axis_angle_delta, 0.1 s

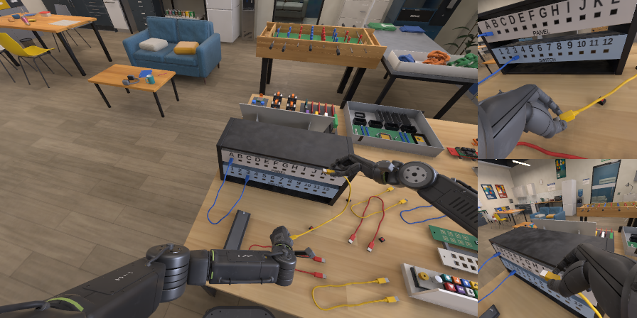R 505 -305 263, 5 72 -69, 100 -7 0, 2, tips 13 29 104, 13 51 105, 5 38 52, -9 36 47, -18 35 43. L 376 -189 31, 15 -51 -85, -96 -29 0, 1, tips 13 -30 104, 14 -49 105, 6 -37 54, -8 -35 48, -18 -35 43. Base. Head 0 48. Camera 132 -4 742, 67 0 -75, 0 -100 0

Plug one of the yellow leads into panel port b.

right position: 0.3 -0.6 0.9; rotation: -0.11 0.03 -0.99 14.2; gripper: 0.0; thumb: 0.1 1.1 -0.3; index: 0.2 -1.0 -0.3; middle: 0.0 0.0 0.0; ring: 0.0 -0.1 0.1; little: 0.0 0.0 0.0
left position: 0.0 0.3 3.4; rotation: -0.23 -0.93 0.28 0.1; gripper: 0.0; thumb: 0.3 -1.5 -0.6; index: 0.2 1.6 -0.6; middle: 0.0 -0.1 -0.1; ring: 0.0 -0.1 -0.1; little: 0.0 0.1 0.1
base: 0.0 0.0 0.0
